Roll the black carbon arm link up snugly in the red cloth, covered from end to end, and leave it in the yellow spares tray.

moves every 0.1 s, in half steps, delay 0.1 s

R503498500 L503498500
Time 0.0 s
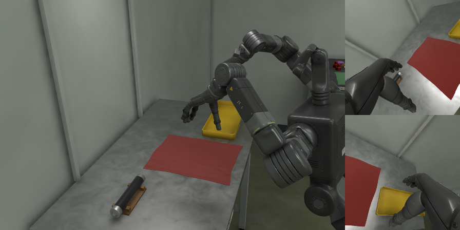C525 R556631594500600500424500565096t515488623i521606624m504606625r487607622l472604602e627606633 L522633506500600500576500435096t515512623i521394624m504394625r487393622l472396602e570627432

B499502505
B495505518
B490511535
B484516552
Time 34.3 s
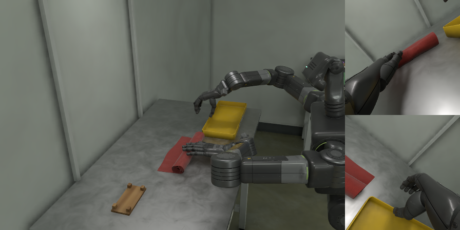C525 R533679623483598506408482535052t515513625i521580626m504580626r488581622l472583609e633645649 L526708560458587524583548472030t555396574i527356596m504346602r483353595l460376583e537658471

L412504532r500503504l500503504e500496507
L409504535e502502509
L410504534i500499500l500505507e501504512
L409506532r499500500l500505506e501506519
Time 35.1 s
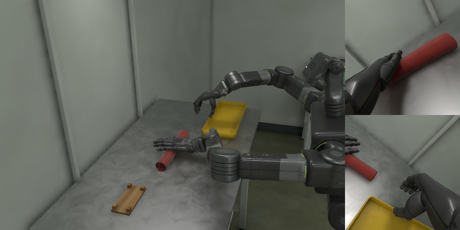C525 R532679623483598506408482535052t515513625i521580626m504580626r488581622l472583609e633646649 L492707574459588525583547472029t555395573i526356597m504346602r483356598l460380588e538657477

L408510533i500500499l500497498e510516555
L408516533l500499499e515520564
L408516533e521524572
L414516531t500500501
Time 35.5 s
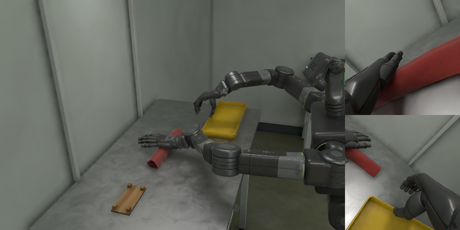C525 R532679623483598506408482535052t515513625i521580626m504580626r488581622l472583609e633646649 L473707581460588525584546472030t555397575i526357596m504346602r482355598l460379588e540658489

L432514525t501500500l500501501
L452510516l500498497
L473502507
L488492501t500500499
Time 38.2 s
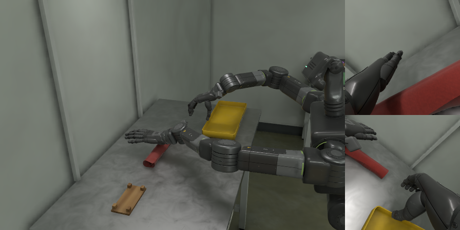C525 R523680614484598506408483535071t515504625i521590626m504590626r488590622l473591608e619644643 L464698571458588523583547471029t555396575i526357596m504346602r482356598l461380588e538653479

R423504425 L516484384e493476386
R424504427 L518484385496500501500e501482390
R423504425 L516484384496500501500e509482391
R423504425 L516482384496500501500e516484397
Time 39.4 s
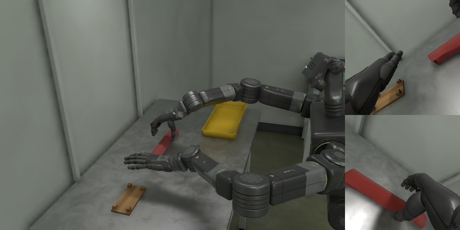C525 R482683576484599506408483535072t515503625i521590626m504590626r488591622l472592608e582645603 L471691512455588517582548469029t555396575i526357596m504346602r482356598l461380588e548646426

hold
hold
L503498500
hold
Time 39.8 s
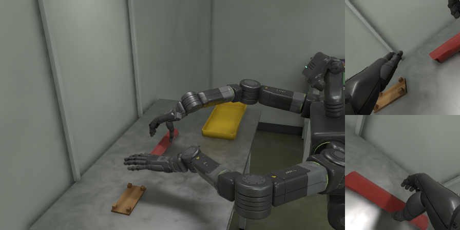C525 R481684576484598506408483535072t515503625i521590626m504590626r488591622l472592608e582645603 L471691511456588516582547469029t555396575i526357596m504346602r482356598l461380588e548646426

hold
R502496503 L504496505
hold
hold
R504498502
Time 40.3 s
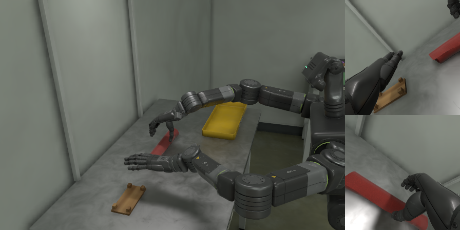C525 R481683576483598506408482535072t515503625i521590626m504590626r488591622l472592608e582645603 L471691512456588516582547469029t555396575i526357596m504346602r482356598l461380588e548646426

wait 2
R504504502
R504514502
R504528502
R503536500
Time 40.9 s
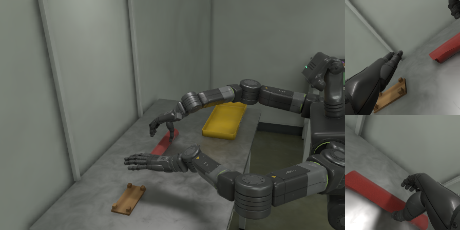C525 R481685576484598506408483535072t515503625i521590626m504590626r488591622l472592608e582645604 L471691512456588516582547469029t555396575i526357596m504346602r482356598l461380588e548646426

R504542502
R504542502500502500500
R504534502
R504522502
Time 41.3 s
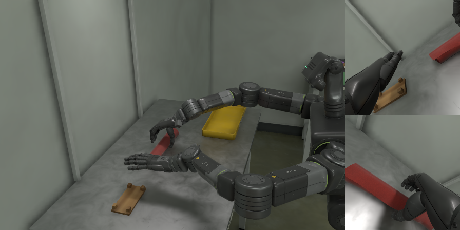C525 R482693576484598506408483535072t515503625i521590626m504590626r488591622l472592608e582650604 L471691512456588516582547469029t555396575i526357596m504346602r482356598l461380588e548646426

R503510500
hold
hold
Ri500498500m500497500r500498500l500497501
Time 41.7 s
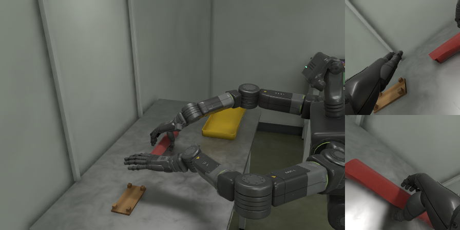C525 R482696576484598506408483536072t515503625i521590626m504590626r488591622l472592608e582651604 L471691512456588516582547469029t555396575i526357596m504346602r482356598l461380588e548646426

Rt500505500i500492500m500492500r500492500l500492501
Rt500509500i500488500m500488500r500489500l500488501
Rt500509500i500489500m500488500r500489500l500489500
Rt500508500i500488500m500488500r500488500l500490499
Rt500509500i500488500m500487500r500488500l500490500
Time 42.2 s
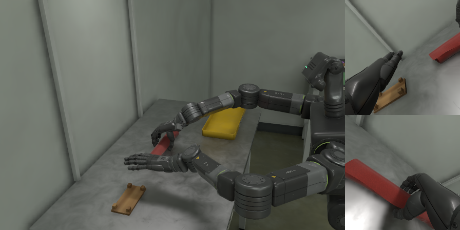C525 R482696576484598506408483536050t515512625i521577626m504577626r488578622l472578610e582651604 L471691512456588516582547469029t555396575i526357596m504346602r482356598l461380588e548646426

Rt500509500i500489500m500492500r500489500l500494500
Rt500511499m500494499r500494500l500495500
R504500502t500506499i499495499m500496499r500492499l500493500
Rt501516497i499490497m500493498r500492499l500493500
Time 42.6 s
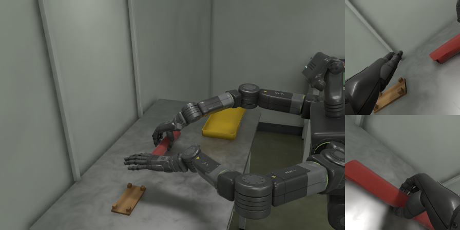C525 R482695576484598506408482536040t515514625i522569626m504569626r487569623l472569609e582651604 L471691512456588516582547469029t555396575i526357596m504346602r482356598l461380588e548646426

Rt501524495i499486496m500491497r500495498
Rt501526495r501495498
R503496500
R503484500r500497499
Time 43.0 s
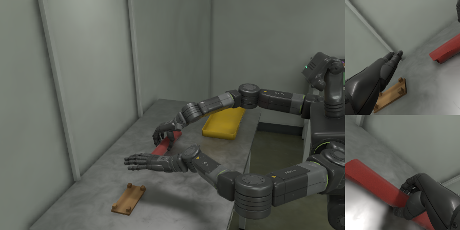C525 R482696576484598506408483536039t516514625i521568626m504567626r487567622l472563609e582651605 L471691512456588516582547469029t555396575i526357596m504346602r482356598l461380588e548646426

R503468500
R501444502r500497499
R505426504l500499500
R521422515t500526495i500487497
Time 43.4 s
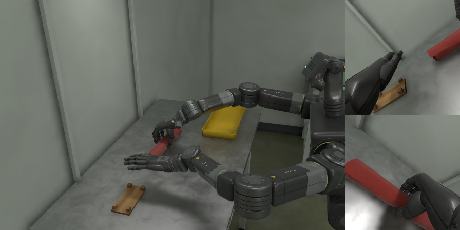C525 R481690576484598506408483536039t516514625i521568626m504567626r487566622l472563609e582646604 L471691512456588516582547469029t555396575i526357596m504346602r482356598l461380588e548646426

R539438529
R563462555m501492498
R582482571i500486496 L502498503
R595494582
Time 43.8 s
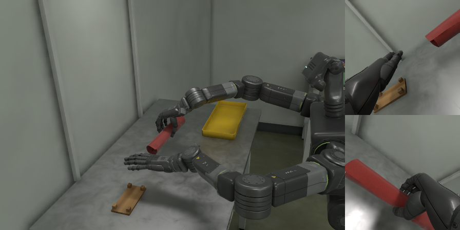C525 R487680581483598506408482536039t517514625i521568626m504567626r487566622l472562609e586642611 L471691512456588517582547469029t555396575i526357596m504346602r482356598l461380588e548646426

R599498581499498498500
R599498581
R599496581t500527494
R599496581
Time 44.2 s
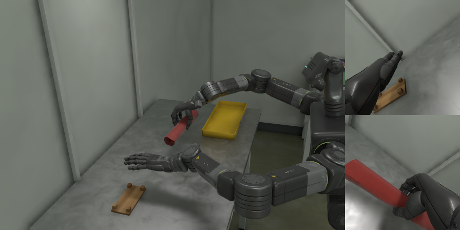C525 R507679598483598506408482535039t516514625i521568626m504567626r487566622l472562609e606642635 L471691512456588516582547469029t555396575i526357596m504346602r482356598l461380588e548646426

R598496579
R596498581t500527495
R598498582500498500500
R598498582l500499500
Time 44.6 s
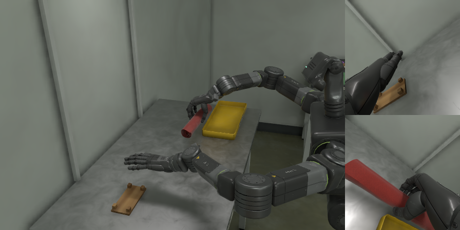C525 R524679612483598506408482535039t516514625i521568626m504567626r487566622l472562609e621644644 L471691512456588516582547469029t555396575i526357596m504346602r482356598l461380588e548646426

R599498581i499486496m500491497
R597498578
R595496579
R594496577
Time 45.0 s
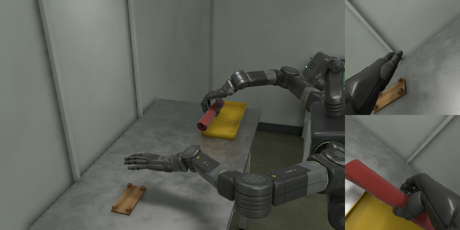C525 R542679627483598506408482534039t516514625i521568626m504567626r487566622l472561609e644648652 L472691512456588516582547469029t555396575i526357596m504346602r482356598l461380588e548646426

R590498575
R574498560
R554496543
R527496520
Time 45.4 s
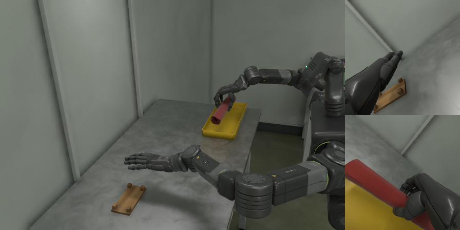C525 R560679643483598506408482534039t516514625i521568626m504567626r487566622l472561609e667652653 L472691512456588516582547469029t555396575i526357596m504346602r482356598l461380588e548646426

hold
hold
hold
hold
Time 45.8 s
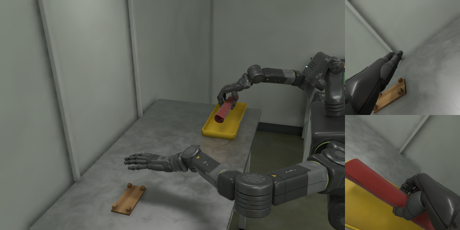C525 R562679644483598506408482534039t516514625i521568626m504567626r487566622l472561609e668652652 L471691512456588516582547469029t555396575i526357596m504346602r482356598l461380588e548646426

hold
hold
R502496496
hold
R500496497
R500496497
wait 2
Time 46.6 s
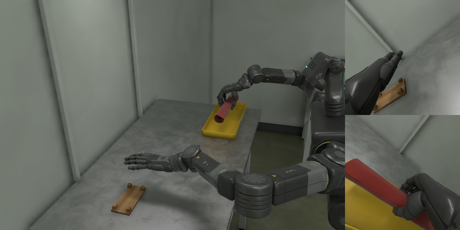C525 R562679644483598506408482534039t516514625i521568626m504567626r487566622l472561609e668652653 L472691512456588516582547469029t555396575i526357596m504346602r482356598l461380588e548646426

R502508499500498500500
R500524500500496500500
R501546502500494500500
R501558502500494500500
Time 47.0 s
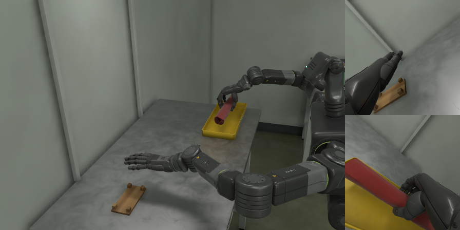C525 R562684644483598505407483532039t516514625i521568626m504567626r487566622l472561609e669653652 L472691512456588516582547469029t555396575i526357596m504346602r482356598l461380588e548646426

R501556502
R500546500500496500500
R499528498
R500516497m500492497
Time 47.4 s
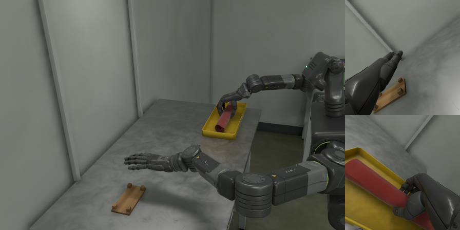C525 R562694645483599505406483530039t516514625i521568626m504567626r487566622l472561609e670655652 L472691512456588516582547469029t555396575i526357596m504346602r482356598l461380588e548646426

Rt500519497i500493498m500498498r500503500l500506501
R502500499t499505500i500507500m500509500r500512500l499516501
Rt499496500i500516500m501517500r500516500l501522500
Rt499492499i500515499m501516499r500513500l500518499
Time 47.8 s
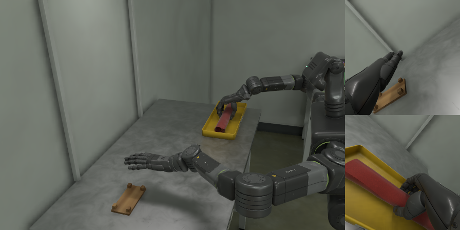C525 R562695645483598505406483530046t516516625i521576626m504577626r487577622l472577611e670655652 L472691512456588516582547469029t555396575i526357596m504346602r482356598l461380588e548646426

Rt499491499m500509499r500509500l501510499
Rt500496500l500504499
hold
Rt500501500
Ri500499500
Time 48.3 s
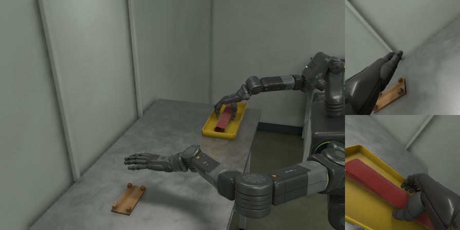C525 R561695645483598505406483530062t515508624i521585625m504586625r487586622l472588609e670655652 L472691512456588516582547469029t555396575i526357596m504346602r482356598l461380588e548646426

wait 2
R502486499
R503472498
R500452497
R502438496t500498500i500502500m500502500r500502500l500502500
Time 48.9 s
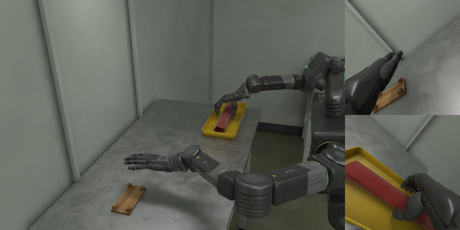C525 R562690645483598505406483530062t515508624i521585625m504586625r487586622l472588609e670654652 L472691512456588516582547469029t555396575i526357596m504346602r482356598l461380588e548646426

R509426496t500492500i500508500m500508500r500508500l501504499
R520418493t500491500i500509500m500508500r500508500l501505498
R532414489l500506498
R541412485l500504499
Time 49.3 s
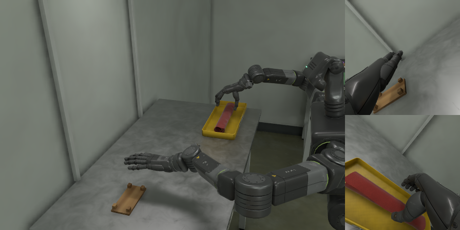C525 R564678644483598505406483530077t515501624i521593625m504593625r487594622l473592608e670653652 L471691512456588516582547469029t555396575i526357596m504346602r482356598l461380588e548646426

R546410481
R546412481
R538430484l499501500
R529450489e503488498 L502498499
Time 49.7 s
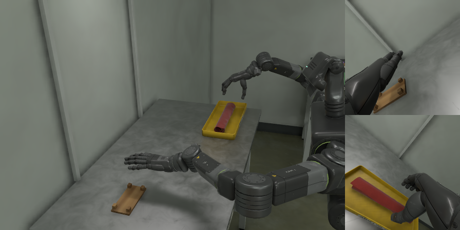C525 R573660641483598505406482530080t515499624i521594625m504594625r487594622l473595607e672651652 L472691512456588516582547469029t555396575i526357596m504346602r482356598l461380588e548646426

R515474494e502492496
R508488497e500494497
Re499500498
hold
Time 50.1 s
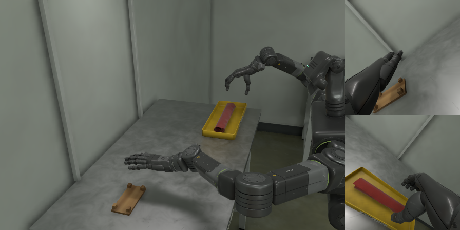C525 R575657640483598505406483530080t515499624i521594625m504594625r487594622l472596607e673650652 L472691512456588516582547469029t555396575i526357596m504346602r482356598l461380588e548646426

hold
hold
hold
hold
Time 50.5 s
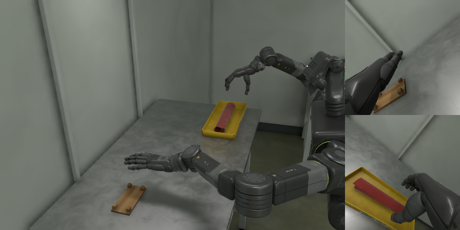C525 R575657640483598505406483530080t515499624i521594625m504594625r487594622l472596607e673650652 L472691512456588516582547469029t555396575i526357596m504346602r482356598l461380588e548646426

hold
hold
hold
hold
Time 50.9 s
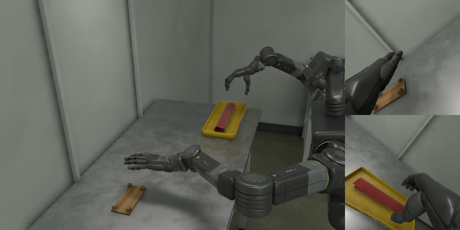C525 R574657640483598505406483530080t515499624i521594625m504594625r487594622l472596607e673650652 L472691512456588516582547469029t555396575i526357596m504346602r482356598l461380588e548646426

hold
hold
hold
hold
hold
R502496499
done
